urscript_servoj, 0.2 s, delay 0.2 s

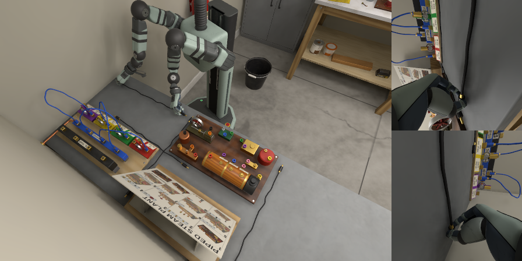R joints 135 -5 10 119 32 30 -20, 537 -248 11, 22 -61 -76, 94 34 0, 2, tips 12 30 105, 13 52 106, 5 37 62, -8 34 55. L joints 133 -16 39 130 71 -7 37, 377 208 10, -21 61 -76, -94 -33 0, 1, tips 13 -29 103, 13 -50 104, 6 -37 53, -9 -34 48. Torso joints 651. Base. Camera 721 844 994, -29 -43 -86, -78 62 -5
servoj([2.3531, -0.0933, 0.1776, 2.0688, 0.5549, 0.5149, -0.3541]) # right
rq_move(249) # right
set_thumb([0.012, 0.030, 0.105]) # right
set_index([0.013, 0.052, 0.106]) # right
set_middle([0.005, 0.037, 0.062]) # right
set_ring([-0.008, 0.034, 0.055]) # right
servoj([2.3165, -0.2832, 0.6800, 2.2683, 1.2430, -0.1288, 0.6464]) # left
rq_move(251) # left
set_thumb([0.013, -0.029, 0.103]) # left
set_index([0.013, -0.050, 0.104]) # left
set_middle([0.006, -0.037, 0.053]) # left
set_ring([-0.009, -0.034, 0.048]) # left
set_torso([0.651])
set_base([0.000, 0.000, 0.0000])

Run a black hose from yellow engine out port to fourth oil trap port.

servoj([2.3490, -0.0918, 0.1757, 2.0675, 0.5523, 0.5126, -0.3570]) # right
rq_move(255) # right
set_thumb([0.015, 0.056, 0.092]) # right
set_index([0.018, 0.025, 0.093]) # right
set_middle([0.005, 0.037, 0.058]) # right
set_ring([-0.008, 0.034, 0.051]) # right
servoj([2.3141, -0.2824, 0.6781, 2.2678, 1.2404, -0.1276, 0.6456]) # left
rq_move(254) # left
set_thumb([0.016, -0.049, 0.095]) # left
set_index([0.017, -0.030, 0.096]) # left
set_ring([-0.009, -0.036, 0.047]) # left
set_base([0.000, 0.000, -0.0001])
